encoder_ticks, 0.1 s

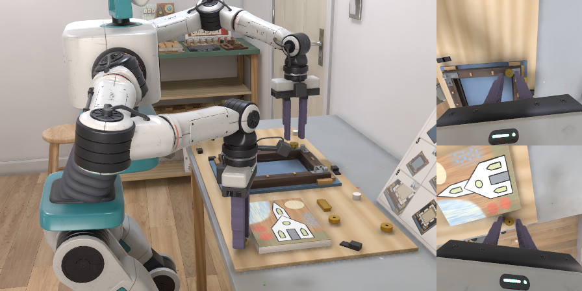R joints 108 102 -119 137 -101 85 -118, 261 -388 810, 0 0 -100, -43 -90 0, 38. L joints 106 9 -116 69 -66 75 145, 537 44 867, 0 0 -100, 100 2 0, 32. Torso joints 296. Base. Camera 18 -1316 1350, 20 92 -33, 98 -22 -3
3280,3207,696,3604,903,3021,706,38,3253,2146,729,2837,1295,2896,3700,32,296,0,0,2048

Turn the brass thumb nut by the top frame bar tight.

3280,3207,695,3604,903,3021,706,0,3253,2146,729,2838,1294,2895,3701,32,296,0,0,2048
